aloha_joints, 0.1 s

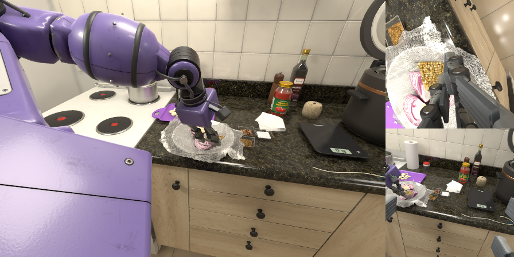R joints 79 74 20 144 98 -74 -137, 412 -69 391, 57 77 -29, 78 -62 -10, 128. L joints 96 130 -69 134 -88 57 -28, 459 408 98, 39 6 -92, -81 -45 -37, 2. Torso joints 378. Camera 168 74 413, 47 70 -54, 83 -56 0
[1.672, 2.271, -1.212, 2.336, -1.528, 1.003, -0.482, 0.01, 1.370, 1.293, 0.354, 2.506, 1.703, -1.294, -2.385, 1.00, 0.378]

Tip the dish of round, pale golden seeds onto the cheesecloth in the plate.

[1.708, 2.352, -1.288, 2.237, -1.270, 0.992, -0.695, 0.00, 1.372, 1.295, 0.352, 2.506, 1.702, -1.294, -2.384, 1.00, 0.378]
